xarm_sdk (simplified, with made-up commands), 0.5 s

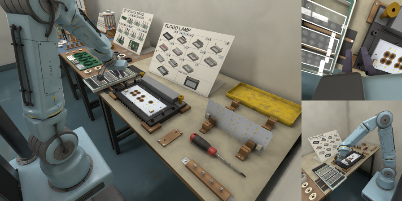R 439 233 87, 40 12 -91, 52 -84 12, 21. Base. Camera 99 -479 499, 48 63 -61, 78 -63 -3
arm.set_servo_cartesian([438.6, 232.6, 87.3, 172.4, -23.5, 34.7])
arm.set_gripper_position(246)
base.move(0.0, 0.0, 0.0)

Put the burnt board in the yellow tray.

arm.set_servo_cartesian([423.0, 174.1, 83.2, 177.0, -33.3, 10.1])
base.move(0.0, -0.1, 0.0)
